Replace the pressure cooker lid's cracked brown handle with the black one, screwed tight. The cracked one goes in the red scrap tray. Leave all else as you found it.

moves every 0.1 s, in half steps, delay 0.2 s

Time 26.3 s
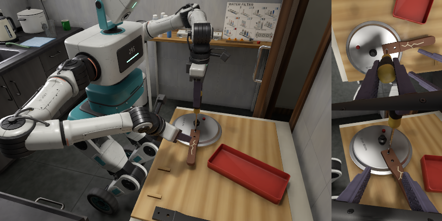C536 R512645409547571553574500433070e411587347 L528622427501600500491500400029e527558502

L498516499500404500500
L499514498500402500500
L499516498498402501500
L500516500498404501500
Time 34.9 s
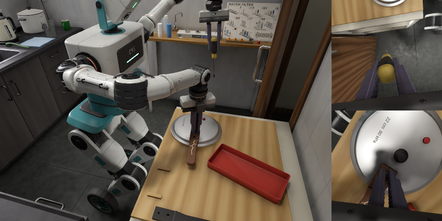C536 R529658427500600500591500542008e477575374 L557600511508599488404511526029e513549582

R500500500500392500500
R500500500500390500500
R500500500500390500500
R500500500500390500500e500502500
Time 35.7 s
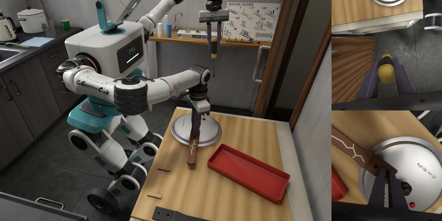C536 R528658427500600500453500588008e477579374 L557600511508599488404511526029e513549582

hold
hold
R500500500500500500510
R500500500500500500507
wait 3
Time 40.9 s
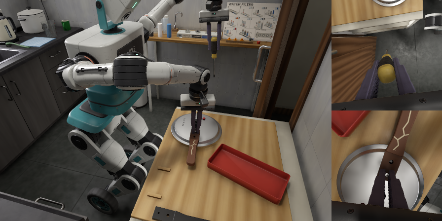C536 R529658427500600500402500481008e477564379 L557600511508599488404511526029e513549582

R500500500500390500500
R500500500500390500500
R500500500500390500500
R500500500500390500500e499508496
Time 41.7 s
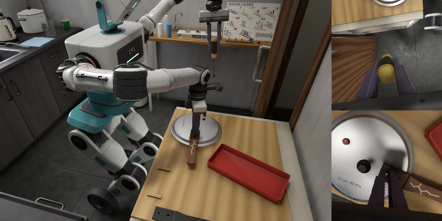C536 R529658427500600500527500404008e477570376 L557600511508599488404511526029e513549582

R500500500500390500500
R500500500500390500500
R500500500500390500500e502504501
R500500500500390500500
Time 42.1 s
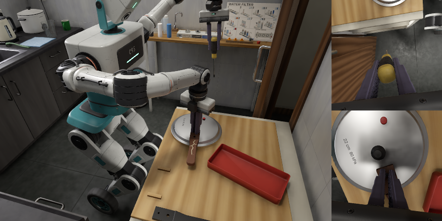C536 R529658427500600500589500455008e477574375 L557600511508599488404511526029e513549582

R500500500500390500500
R500500500500390500500
R500500500500390500500
R500500500498390501500
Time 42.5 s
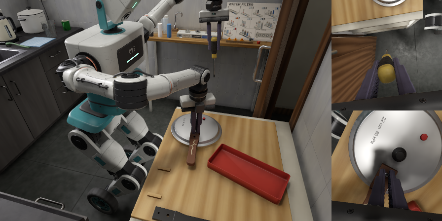C536 R529658427500600500594500535008e477575374 L557600511508599488404511526029e513549582

R500500500498390501500
R500500500500390500500e500502500
R500500500501390502500
R500500500500390500500
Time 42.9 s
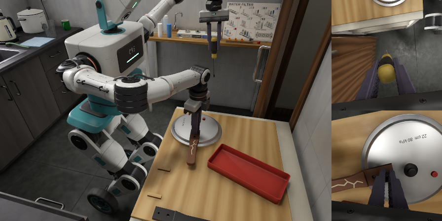C536 R529658427500600500538500593008e477577374 L557600511508599488404511526029e513549582

R500500500500390500500
R500500500500390500500
R500500500500414500500
R500500500500458500500
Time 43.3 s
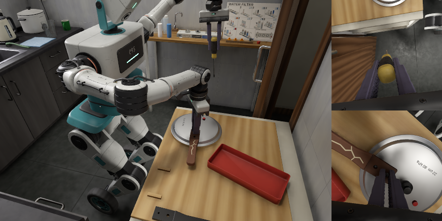C536 R529658427500600500457500590008e477579374 L557600511508599488404511526029e513549582

hold
hold
R500500500500500500510
R500500500500500500507
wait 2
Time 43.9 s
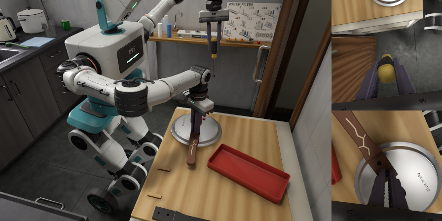C536 R529658427500600500441500581008e477580374 L557600511508599488404511526029e513549582

hold
hold
R500500500500508500500
R500500500500546500500e501490502
R500500500500586500500
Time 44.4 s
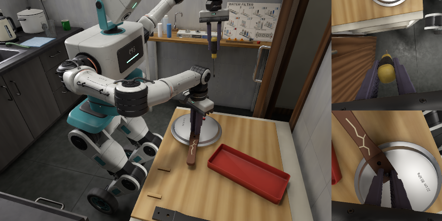C536 R529658427500600500442500581015e477580374 L557600511508599488404511526029e513549582

R500500500500606500500
R500500500500610500500
R500498500500610500500
R500500500500610500500e498488501
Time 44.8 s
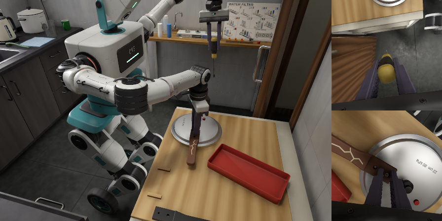C536 R529658427500600500502500600015e477578374 L557600511508599488404511526029e513549582

R500500500500610500500
R498500501500610500500
R500500500500610500500
R500500500500610500500
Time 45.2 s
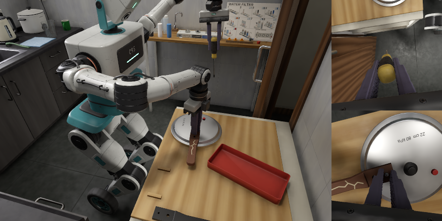C536 R529658427500600500575500566015e477576374 L557600511508599488404511526029e513549582

R500500500500610500500e499484502
R500500500500610500500
R500500500500610500500
R500500500500610500500
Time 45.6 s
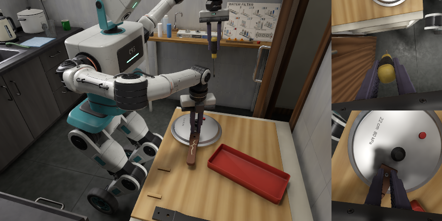C536 R529658427500600500600500500015e477574375 L557600511508599488404511526029e513549582

R500498500500612500500
R500500500500612500500
R500500500500610500500e499484504
R500500500500610500500
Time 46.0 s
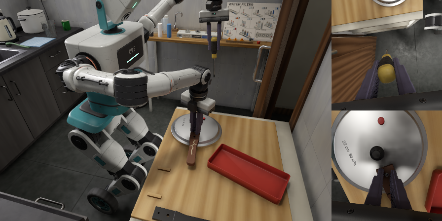C536 R529658427500600500559500419015e477572375 L557600511508599488404511526029e513549582

R500500500499610498500
R498500501498610501500
R500500500500610500500
R500500500500610500500e500480508
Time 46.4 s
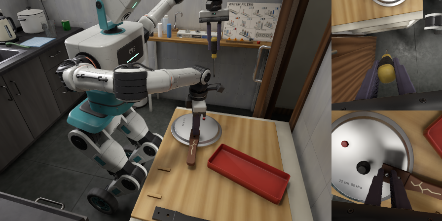C536 R529658427500600500491500400015e477570376 L557600511508599488404511526029e513549582

R500500500500610500500
R500500500500610500500
R500500500500610500500
R500500500500610500500
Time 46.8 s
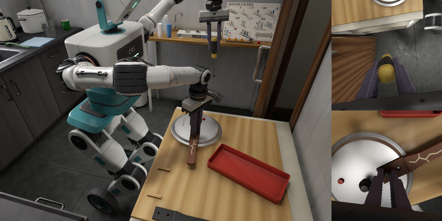C536 R529658427500600500415500448015e477565378 L557600511508599488404511526029e513549582

R500500500500610500500
R498500501500602500500
R500500500500564500500
hold
